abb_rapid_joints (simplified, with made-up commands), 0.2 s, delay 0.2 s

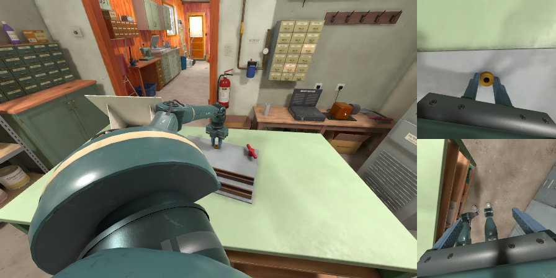R joints 131 42 -125 120 -66 72 -115, 379 -171 1079, 0 0 -100, 0 -100 0, 110. L joints 62 71 -78 49 -87 73 5, 413 648 873, 0 0 -100, 48 -88 0, 30. Torso joints 444. Base. Head 63 35. Camera 70 78 1389, 37 72 -58, 89 -46 0
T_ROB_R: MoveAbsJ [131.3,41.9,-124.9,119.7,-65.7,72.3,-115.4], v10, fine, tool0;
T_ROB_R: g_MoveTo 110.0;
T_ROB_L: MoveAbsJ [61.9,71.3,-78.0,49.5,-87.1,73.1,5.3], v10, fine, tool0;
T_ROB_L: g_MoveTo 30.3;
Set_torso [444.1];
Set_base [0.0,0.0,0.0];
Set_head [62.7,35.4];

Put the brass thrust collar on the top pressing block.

T_ROB_R: MoveAbsJ [131.3,42.0,-125.0,119.7,-65.7,72.3,-115.4], v10, fine, tool0;
T_ROB_L: MoveAbsJ [62.6,71.7,-77.8,50.3,-87.6,73.9,5.7], v20, fine, tool0;
T_ROB_L: g_MoveTo 17.4;
Set_base [-0.2,0.0,0.0];
